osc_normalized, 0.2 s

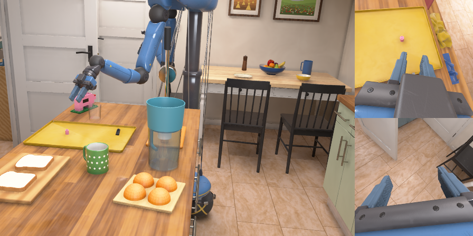R 311 -540 202, 43 -60 -67, -54 -77 34, 94. L 385 737 138, 26 70 -67, 94 -34 0, 30. Base. Camera -237 2289 599, 8 -95 -32, -99 -10 5

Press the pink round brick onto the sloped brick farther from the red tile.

[0.000, 0.000, 0.000, 0.000, 0.000, 0.000, -1.00, -0.021, 0.278, -0.099, 0.011, 0.006, 0.000, 0.36, 0.000, 0.000, 0.000]
